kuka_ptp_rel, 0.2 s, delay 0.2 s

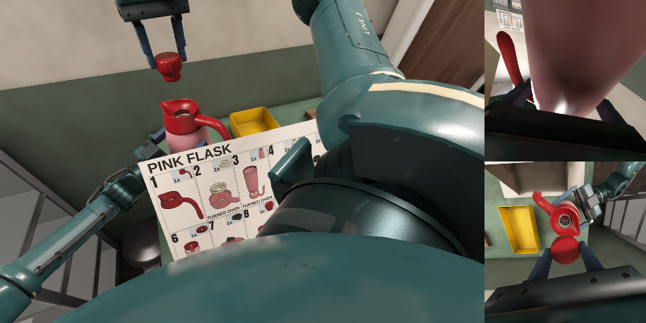R joints 116 53 -93 89 -74 108 -121, 467 -305 372, 0 -1 -100, 35 94 0, 52. L joints 61 -7 -95 55 25 38 41, 439 -287 192, -3 -98 20, 100 -3 0, 107. Torso joints 417. Base. Head -51 48. Camera 79 -62 543, 42 -52 -75, -78 -62 0

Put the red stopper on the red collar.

R: PTP_REL {A1 -0.39, A2 0.98, A3 0.03, A4 3.25, A5 -0.01, A6 -1.05, A7 -2.24}
R: GRIP(42.3)
L: PTP_REL {A1 0.09, A2 0.07, A3 0.04, A4 0.22, A5 0.03, A6 -0.17, A7 0.01}
L: GRIP(96.6)
SET_torso({t1 -1.0})
